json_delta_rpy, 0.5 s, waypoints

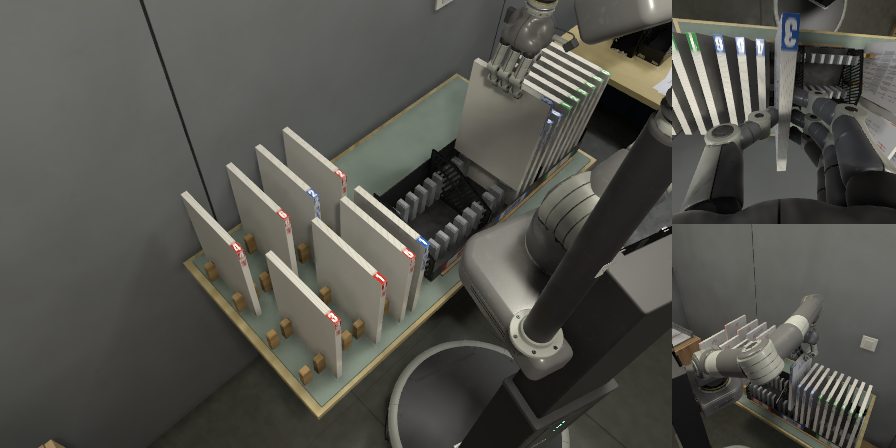R 458 -153 429, -3 8 -100, -31 95 8, 10, tips 0 -17 175, 30 16 178, 0 16 178, -30 16 178. Base. Camera -269 612 1261, 53 -23 -82, -42 -91 -2

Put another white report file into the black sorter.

{"arm": {"position": {"x": 9.2, "y": 4.8, "z": -33.9}, "rotation": {"roll": 0.4, "pitch": -0.2, "yaw": 0.0}, "grip": 0.00, "thumb": {"thumb_x": 0.0, "thumb_y": 20.2, "thumb_z": -9.4}, "index": {"index_x": 0.0, "index_y": -11.8, "index_z": -4.8}, "middle": {"middle_x": 0.0, "middle_y": -11.9, "middle_z": -4.9}, "ring": {"ring_x": 0.0, "ring_y": -11.5, "ring_z": -4.4}}}
